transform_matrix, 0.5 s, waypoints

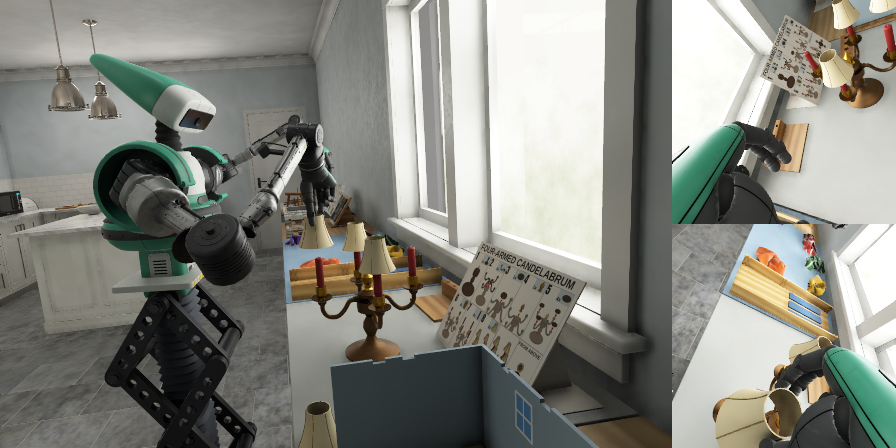R 367 -84 389, -2 -1 -100, 19 98 -1, 45, tips 15 16 125, 24 77 125, 7 76 125, -10 41 59, -22 40 54. L 381 422 466, 0 0 -100, -71 71 0, 57, tips 15 -11 125, 24 -83 125, 6 -83 125, -10 -40 66, -21 -39 60. Base. Camera 396 -1133 538, 2 99 -16, 100 -3 -8
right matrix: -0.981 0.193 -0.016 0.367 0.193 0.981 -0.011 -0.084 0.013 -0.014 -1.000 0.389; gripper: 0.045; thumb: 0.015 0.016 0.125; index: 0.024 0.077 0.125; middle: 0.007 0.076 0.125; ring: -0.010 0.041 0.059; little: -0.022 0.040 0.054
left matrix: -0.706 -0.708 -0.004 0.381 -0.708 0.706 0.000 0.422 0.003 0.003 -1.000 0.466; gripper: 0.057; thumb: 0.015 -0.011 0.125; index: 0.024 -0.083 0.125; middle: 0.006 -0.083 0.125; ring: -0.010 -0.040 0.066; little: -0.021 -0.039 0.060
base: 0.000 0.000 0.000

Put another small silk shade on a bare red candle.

right matrix: -0.964 0.264 -0.013 0.369 0.264 0.964 -0.009 -0.040 0.011 -0.012 -1.000 0.410; gripper: 0.030; thumb: 0.016 0.023 0.124; index: 0.023 0.073 0.125; middle: 0.007 0.073 0.125; ring: -0.010 0.041 0.060; little: -0.021 0.041 0.054
left matrix: -0.706 -0.708 -0.004 0.381 -0.708 0.706 -0.001 0.422 0.004 0.002 -1.000 0.466
